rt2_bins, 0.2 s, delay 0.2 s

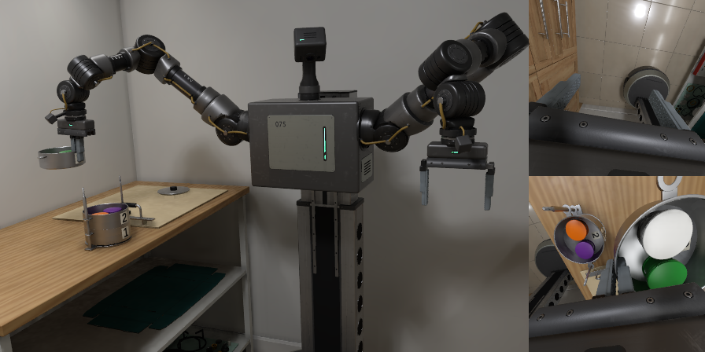R 370 -669 1116, 0 -6 -100, 7 -100 6, 5. L 452 475 1082, 0 0 -100, 0 -100 0, 110. Base. Camera 1528 587 1368, -87 -45 -21, -45 89 -4

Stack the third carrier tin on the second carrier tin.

0 128 140 126 128 128 128 255 128 128 128 128 128 128 0 128 128 128
